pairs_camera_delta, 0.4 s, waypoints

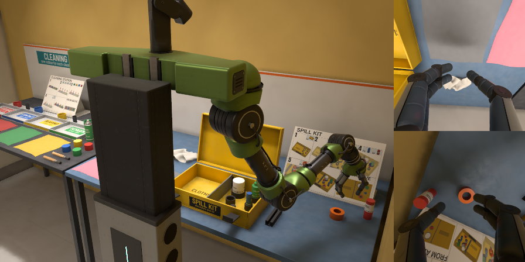R 628 253 1427, 0 93 37, -100 2 -5, 52, tips 0 -35 145, 12 34 147, -12 34 146. L -228 35 1769, 10 85 51, -84 -20 50, 26, tips 0 22 146, 12 -21 147, -12 -21 147. Base. Camera 1736, -1 -93 -38

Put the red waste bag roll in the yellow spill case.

R: position x=+106 y=+10 z=+20 rotation rx=+0.0 ry=+2.8 rz=+0.5 grip=+1 index index_x=+0 index_y=+0 index_z=+0 middle middle_x=+0 middle_y=+1 middle_z=+0 | L: position x=+0 y=+0 z=+0 grip=+1 thumb thumb_x=+0 thumb_y=+0 thumb_z=+0 index index_x=+0 index_y=+0 index_z=+0 middle middle_x=+0 middle_y=+0 middle_z=+0 | base forward=+0 left=+0 turn_left=+0.0
